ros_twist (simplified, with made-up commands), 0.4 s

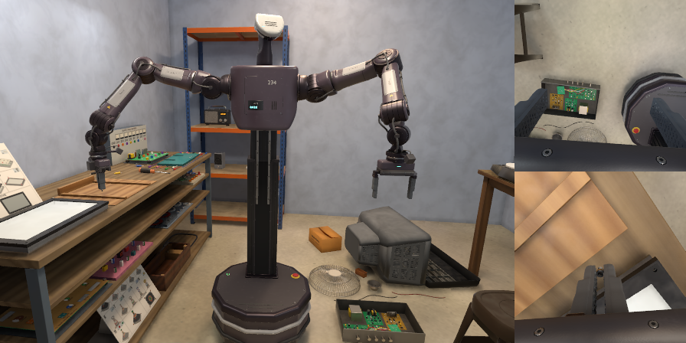R 227 -685 846, 0 0 -100, 65 76 0, 7. L 439 456 896, 0 0 -100, 0 -100 0, 110. Base. Camera 1525 16 1223, -97 -3 -23, -3 100 1

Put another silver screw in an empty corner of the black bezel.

right_twist: {linear: {x: 0.000, y: 0.001, z: 0.001}, angular: {x: 0.00, y: 0.00, z: 0.00}}
right_gripper: {position: 0.000}
left_twist: {linear: {x: 0.000, y: 0.001, z: 0.000}, angular: {x: 0.00, y: 0.00, z: 0.00}}
left_gripper: {position: 0.110}
cmd_vel: {linear: {x: 0.049, y: 0.046}, angular: {z: 0.190}}
